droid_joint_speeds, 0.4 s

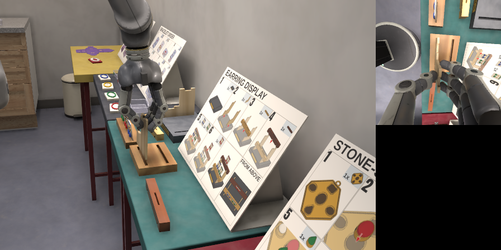R joints -13 27 -18 129 14 25 -18, 491 -25 944, 8 -2 -100, 98 -16 8, 1, tips 0 -13 176, 30 12 178, 0 11 178, -30 11 178. Torso joints 843. Base. Camera 127 -923 1338, 45 81 -38, 88 -47 4

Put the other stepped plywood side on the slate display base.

[0.07, -0.07, 0.24, -0.33, -0.41, 0.40, -0.70, 1.00, 0.000, 0.000, 0.000, 0.000, 0.000, 0.000, 0.000, 0.000, 0.000, 0.000, 0.000, 0.000, 0.000, 0.000, 0.000, 0.000]
